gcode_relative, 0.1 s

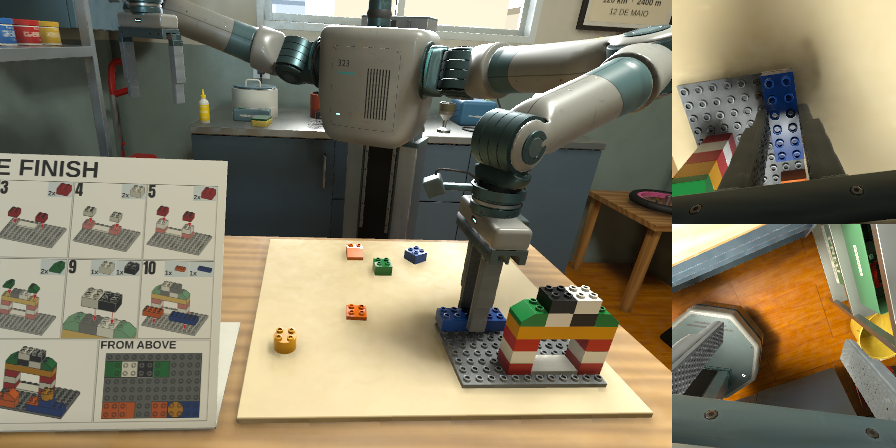R 484 -359 271, 0 0 -100, 0 -100 0, 128. L 633 407 42, 0 0 -100, -87 -49 0, 30. Base. Camera 1198 438 399, -83 -39 -39, -44 90 5

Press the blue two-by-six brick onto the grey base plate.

T2 G91 G1 X-0.9 Y0.8 Z-1.5 A0.0 B0.0 C0.0 S18.3
